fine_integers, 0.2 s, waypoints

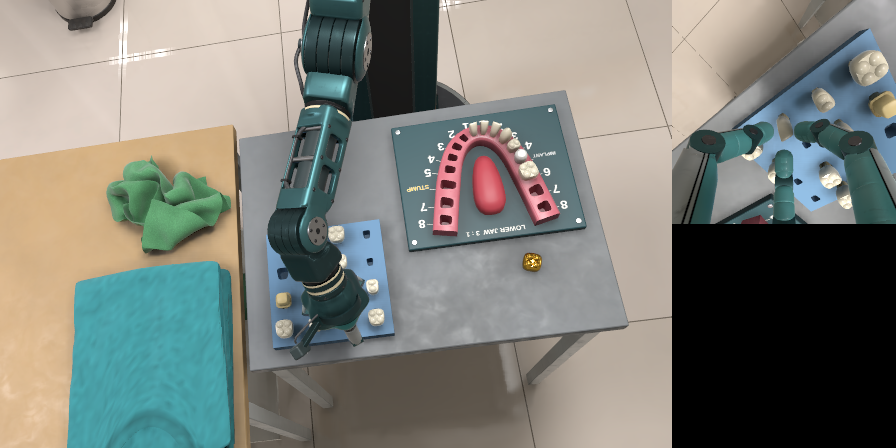R 624 -61 77, -1 0 -100, -87 -49 0, 24, tips 0 -20 152, 18 10 153, -17 10 152. Base. Camera 868 64 1110, -36 -13 -92, -3 99 -12
62404,-6086,7719,-27114,15851,115,2385,0,-2027,15216,1750,1010,15252,-1750,1010,15249,0,0,0

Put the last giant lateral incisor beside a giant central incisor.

62317,-5889,7009,-27076,15828,-1,2423,0,-2046,15222,1768,1048,15265,-1770,1048,15262,1,-4,4
